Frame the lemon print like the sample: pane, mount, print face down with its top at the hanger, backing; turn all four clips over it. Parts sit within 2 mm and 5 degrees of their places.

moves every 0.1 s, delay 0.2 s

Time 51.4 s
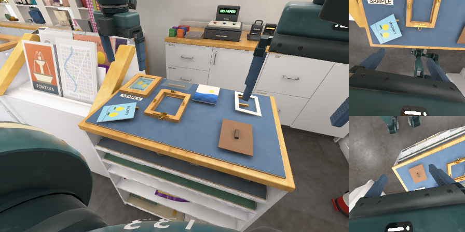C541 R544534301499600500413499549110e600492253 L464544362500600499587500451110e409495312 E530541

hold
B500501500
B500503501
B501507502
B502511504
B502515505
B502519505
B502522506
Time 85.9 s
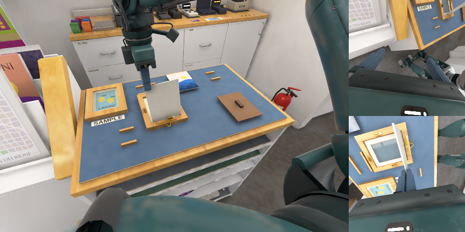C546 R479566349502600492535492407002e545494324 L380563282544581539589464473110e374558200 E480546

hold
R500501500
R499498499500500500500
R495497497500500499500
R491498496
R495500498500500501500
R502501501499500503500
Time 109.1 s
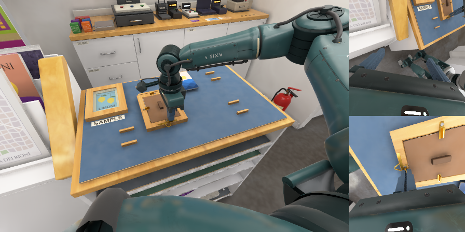C546 R496598349499600500465500594002e568524334 L380563282544581539589464473110e374558200 E480546

R497502503500462500500e496501501
R496502503501453500500
R495502503501448500500
R495502502500447500500
R494502500500447500500
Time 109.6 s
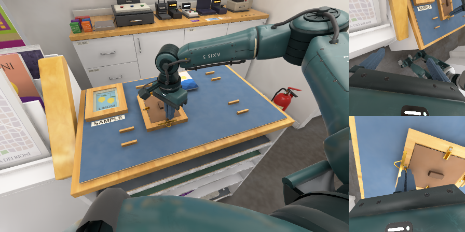C546 R495598351499600500414499551002e566526335 L380563282544581539589464473110e374558200 E480546

R494502499500448500500e495502501
R495502498500455500500e494500501
R497502498500465499500
R499502498500480499500
R501502498500492500516
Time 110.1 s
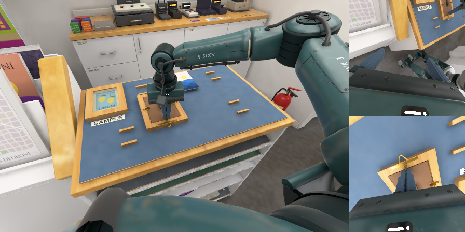C546 R492598352499600500404499473002e564527335 L380563282544581539589464473110e374558200 E480546

R501502499500498500500
R500500500
hold
R500498500
R500491500
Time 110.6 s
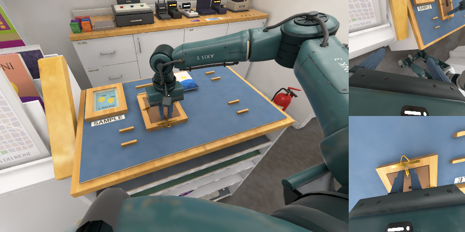C546 R492599351499600500406499466018e564527335 L380563282544581539589464473110e374558200 E480546

R500483501500502500500
R497482506500513500500
R494485514500527500500
R488489527500540500500
R483492538499548500500
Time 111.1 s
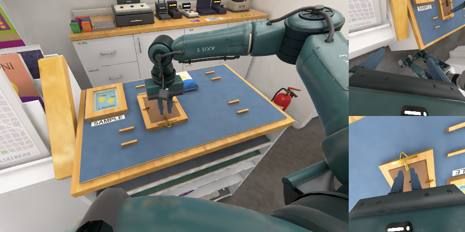C546 R490592354499600500401499484018e563524335 L380563282544581539589464473110e374558200 E480546

R479496546499552500500
R477499550500552500500e455504500
R479501547501550499500
R481504541501546500500
R485506533501540500500
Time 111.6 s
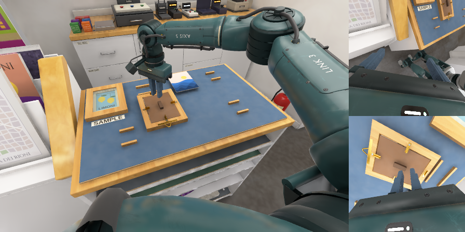C546 R480590376499600499425500567018e543526335 L380563282544581539589464473110e374558200 E480546

R490508524501533500500
R494507513501521500500
hold
hold
R500500501500500500500
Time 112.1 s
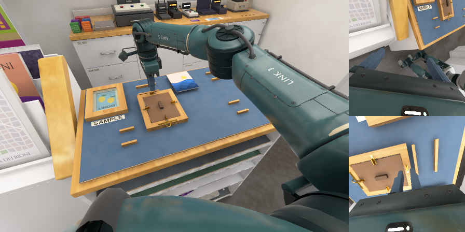C546 R475593386499600500466500594018e527532332 L380563282544581539589464473110e374558200 E480546

R500500501
hold
hold
R500507499
R499516497500500499500
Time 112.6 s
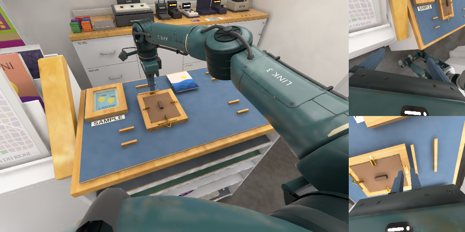C546 R475593386499600500466500594018e527532332 L380562282544581539589464473110e374558200 E480546

R499518497500500498500
R499511499500500499482
R500505500
hold
hold
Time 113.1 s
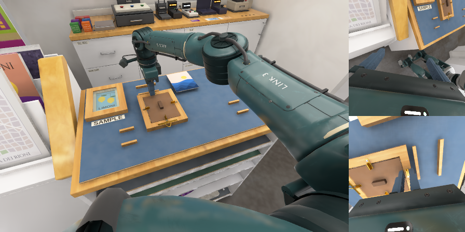C546 R475599385500600500466501594005e526535332 L380563282544581539589464473110e374558200 E480546

R500501500500499500500
R500501499500491500500
R501502497500479500500
R502502496500465500500
R504502495500454500500
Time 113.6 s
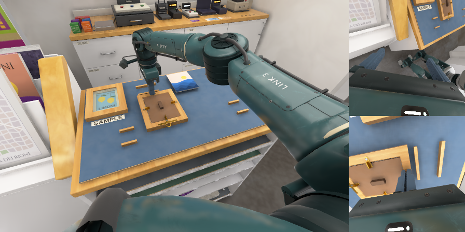C546 R475599385500600500454500589002e527535332 L380562282544581539589464473110e374558200 E480546

R505502495499449499500
R505502496499448499500
R506502497499448499500
R506502498499448500500
R506502499499453500500
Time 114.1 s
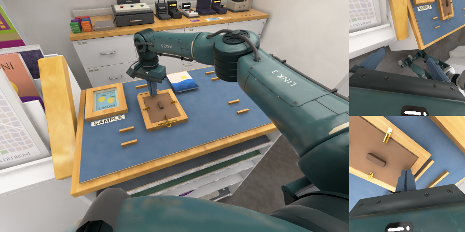C546 R477599383500600500402500521002e533534334 L380563282544581539589464473110e374558200 E480546

R505502500499461499500
R503502500499475499500
R502502499499489499516
hold
hold
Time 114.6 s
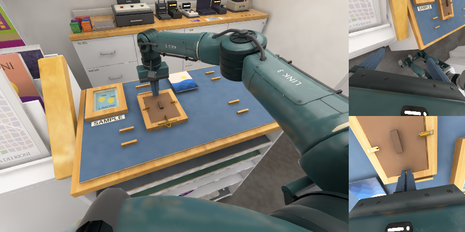C546 R479599383500600500406500466007e535534334 L380563282544581539589464473110e374558200 E480546

R500499500
hold
R499493500
R499485500
R500485500
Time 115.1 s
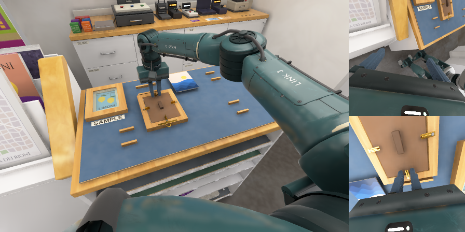C546 R479599383501600500406501466018e535534334 L380562282544581539589464473110e374558200 E480546

hold
hold
hold
R512486502500500500520e513488501
R526471504500500500540
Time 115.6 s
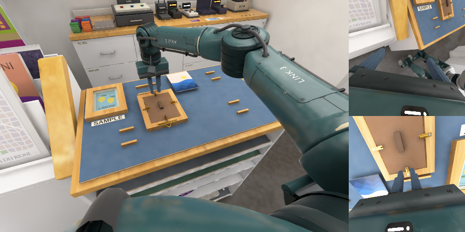C546 R479595383501600500406501466018e535532334 L380562282544581539589464473110e374558200 E480546

R542461506500500500540
R552462506500500500540
R558463508500500500540
R557467508499500500533
R550476506
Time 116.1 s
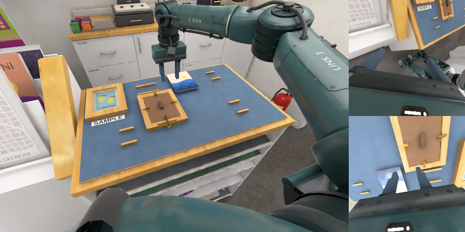C546 R501577387500600501406501466056e555522335 L380562282544581539589464473110e374558200 E480546

R539486505
R522494503
hold
R500500500
hold
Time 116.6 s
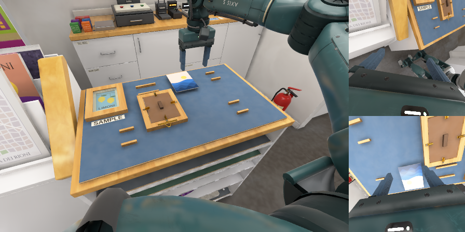C546 R517570389500600500406500465080e567519333 L380562282544581539589464473110e374558200 E480546

hold
hold
hold
hold
hold
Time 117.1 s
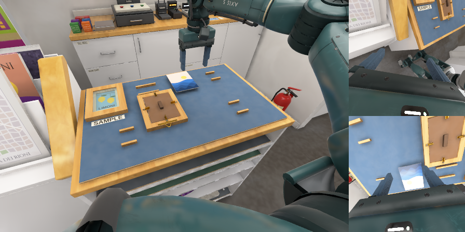C546 R517570389501600500406500466080e567519333 L380562282544581539589464473110e374558200 E480546

hold
hold
hold
hold
hold
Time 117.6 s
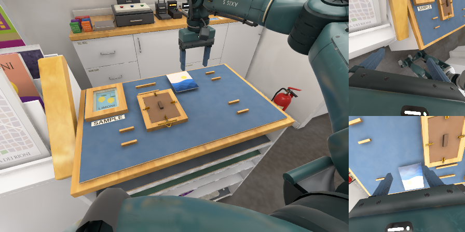C546 R517570389501600500406500466080e567519333 L380562282544581539589464473110e374558200 E480546

done
